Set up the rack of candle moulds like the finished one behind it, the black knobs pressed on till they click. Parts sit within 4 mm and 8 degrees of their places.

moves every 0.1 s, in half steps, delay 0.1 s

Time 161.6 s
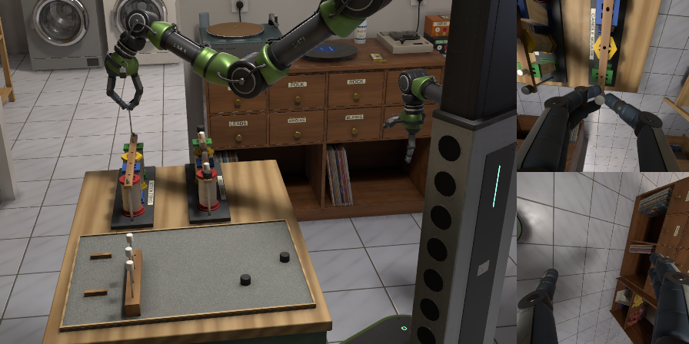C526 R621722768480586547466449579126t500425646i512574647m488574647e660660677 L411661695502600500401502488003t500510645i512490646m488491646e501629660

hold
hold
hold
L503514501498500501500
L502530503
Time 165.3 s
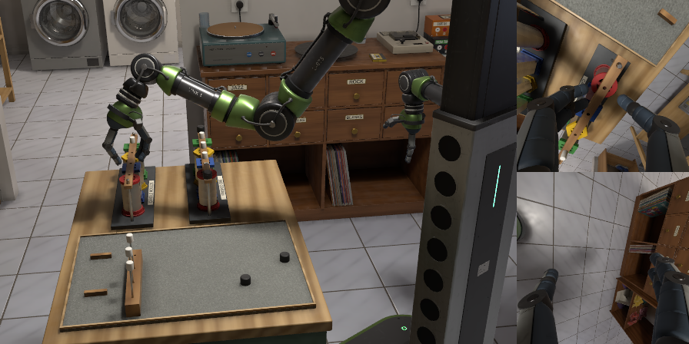C526 R621722768480586547466449579126t500425646i512574647m488574647e660660677 L420678639500600499416500445041t500530645i512472647m488472646e516648637

L532500333500464500500
L533500335500462500500
L533498335498462501500
L531498336498462501500
L531498343500464500500
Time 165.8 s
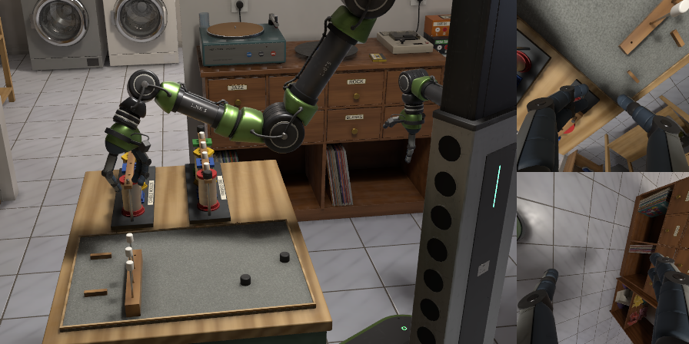C526 R621722768480586547466449579126t500425646i512574647m488574647e660660677 L426678603500600500434500424041t500530645i512472647m488472646e519650625

L529498351500468500500
L526500369500472500500
L522502386498476501500
L519508411498480501500
L517514431498484501500
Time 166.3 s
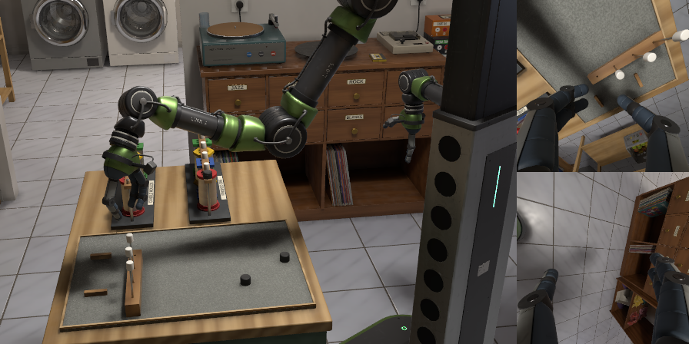C526 R621722768480586547466449579126t500425646i512574647m488574647e660660677 L431678573500600500453500412041t500530645i512472647m488472646e518649614

L511516456500490500500
L508514474500494500500
L504508488
hold
hold
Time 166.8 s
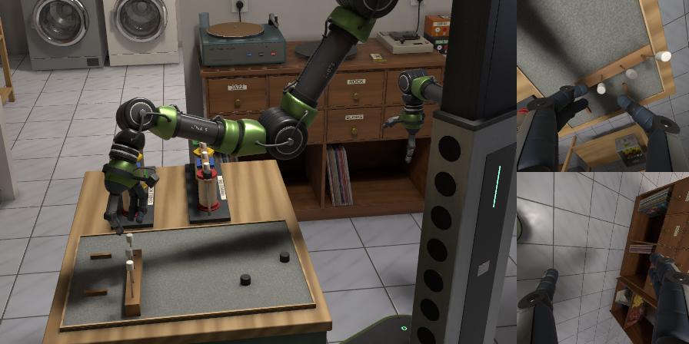C526 R621722768480586547466449579126t500425646i512574647m488574647e660660677 L433682565500600500459500409041t500530645i512472647m488472646e518648610

L503498501
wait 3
L503516501t500496500i500505500m500504500
L503532501
L503542501i500505500m500504500
L503538501t500496500i500505500m500504500
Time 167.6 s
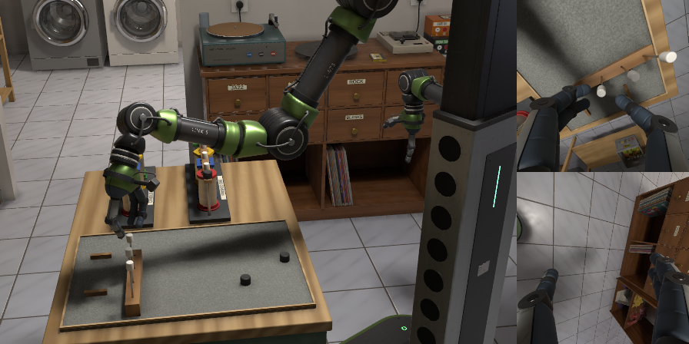C526 R621722768480586547466449579126t500425646i512574647m488574647e660660677 L433685566500600500458500409034t500526645i512475647m488475646e519648610

L503526501t500496500i500505500m500504500
L503516501i500505500m500504500
Lt500496500i500505500m500504500
Lt500496500i500505500m500504500
Li500505500m500504500
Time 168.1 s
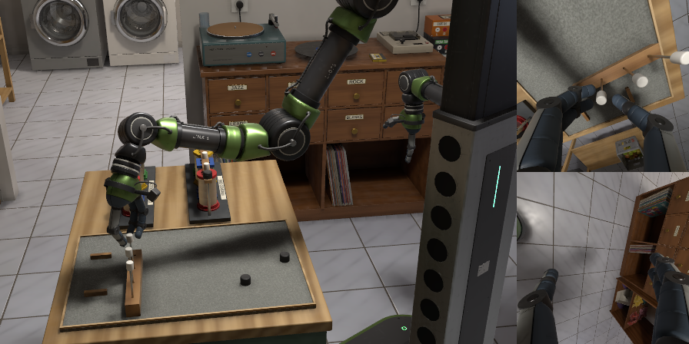C526 R621722768480586547466449579126t500425646i512574647m488574647e660660677 L432690566500600500459500409024t500522645i512481647m488480646e520649611

L503496498t500496500i500505500m500504500
Li500505500m500504500
Lt500496500i500505500m500504500
Lt500496501i500505500m500504501
Li500505500m500504501
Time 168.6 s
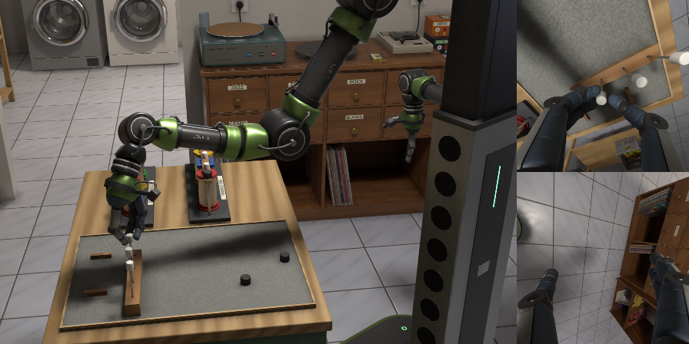C526 R621722768480586547466449579126t500425646i512574647m488574647e660660677 L433690566500600500459500409012t500516645i512489647m488486646e520649611

Lt500496500i500505500m500504500
L503494501t500495500i500505500m500506500
L503482501t500497499i500502499m500503499
L503464501t500493497i500504497m500506497
L501436502t500488494i500507496m500510495
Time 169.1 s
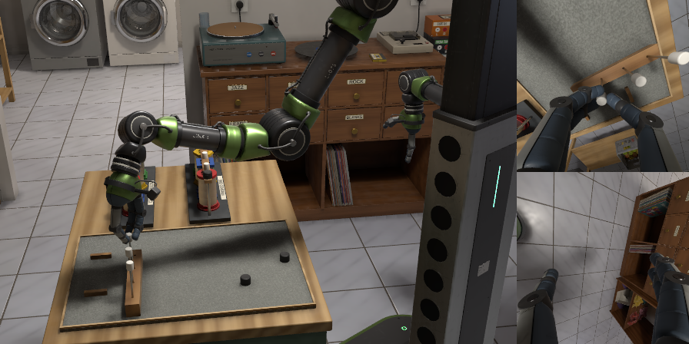C526 R621722768480586547466449579126t500425646i512574647m488574647e660660677 L433688566500600500459500409005t500513646i512493647m488489648e520649611

L501416509500502500500t500487494i500508496m500511495
L495400531500508500500m500512495
L493396561500514500500i500505498
L486404600500522500500t500490496i500502500m500514495
L480420629501526497500i500501500m500514494
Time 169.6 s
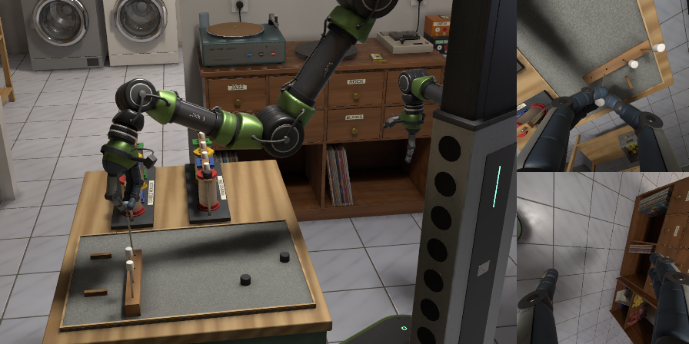C526 R621722768480586547466449579126t500425646i512574647m488574647e660660677 L431670572500600500454500411000t500510644i512499644m488488647e516647611

L476438648501530497500
L474452657502532499500
L476460660502534499500t500493497i500499500m500514494
L476464660502534499500t500494498i500498501m500512495
L476466660502534499500
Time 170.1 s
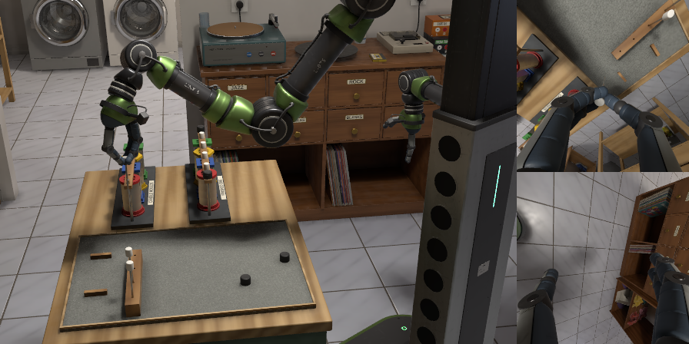C526 R621722768480586547466449579126t500425646i512574647m488574647e660660677 L426658604501600500435500424000t500510644i512498644m488488647e512646622

L474468661502534499500
L475468663503534498500i500498501
L474468661503534498500
L476468653503532501500
L477470643503530501500
